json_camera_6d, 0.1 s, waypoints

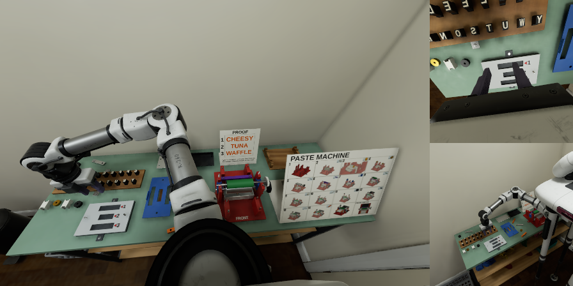R -481 190 568, 1 68 74, 99 -13 10, 47. Base. Camera 657, 0 -68 -73
{"arm": {"position": [-0.481, 0.190, 0.568], "rotation": [-0.164, -0.725, 0.669, 0.986, -0.129, 0.102], "gripper": 0.047}, "base": [0.000, 0.000, 0.000]}

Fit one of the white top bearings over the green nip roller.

{"arm": {"position": [-0.481, 0.195, 0.575], "rotation": [-0.165, -0.725, 0.668, 0.986, -0.126, 0.107], "gripper": 0.048}, "base": [0.000, 0.000, 0.000]}
